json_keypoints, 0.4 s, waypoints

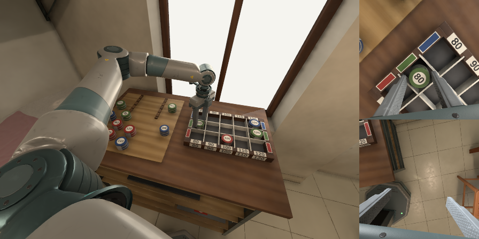R 474 -339 283, 0 0 -100, 0 -100 0, 128. L 616 263 63, 0 0 -100, 97 -22 0, 58. Base. Head 35 43. Camera 123 47 579, 59 41 -69, 57 -82 0
{"right": {"points": [473.8, -338.9, 403.1, 473.6, -264.8, 283.2, 473.5, -412.8, 283.0]}, "left": {"points": [615.7, 263.7, 183.0, 653.6, 254.5, 63.0, 577.7, 272.0, 63.0]}, "base": [0.0, 0.0, 0.000], "head": [0.608, 0.759]}

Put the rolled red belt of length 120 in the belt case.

{"right": {"points": [473.2, -339.1, 403.2, 473.2, -264.9, 283.3, 473.1, -412.9, 283.2]}, "left": {"points": [568.1, 318.7, 205.2, 610.9, 308.5, 85.2, 525.2, 328.3, 85.2]}, "base": [0.1, 0.0, 0.000]}
